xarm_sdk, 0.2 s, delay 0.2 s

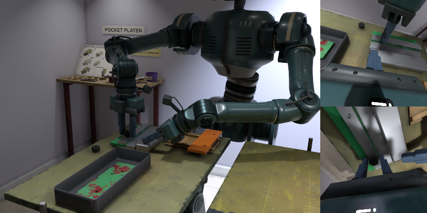R 507 -180 922, 0 0 -100, 4 100 0, 34. L 522 -92 919, 18 -83 -52, -98 -20 -2, 0. Base. Camera 1254 423 1271, -81 -52 -26, -54 84 1
right.set_servo_cartesian([507.4, -179.8, 921.7, -179.9, -0.3, 177.5])
right.set_gripper_position(263)
left.set_servo_cartesian([521.9, -92.4, 918.5, -177.7, -58.7, -80.4])
left.set_gripper_position(0)
base.move(0.0, 0.0, 0.0)

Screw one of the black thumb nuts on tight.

right.set_servo_cartesian([509.7, -180.7, 920.5, -179.8, -0.2, 232.3])
left.set_servo_cartesian([519.6, -88.9, 893.1, -179.6, -55.4, -79.0])
base.move(0.1, 0.0, 0.0)
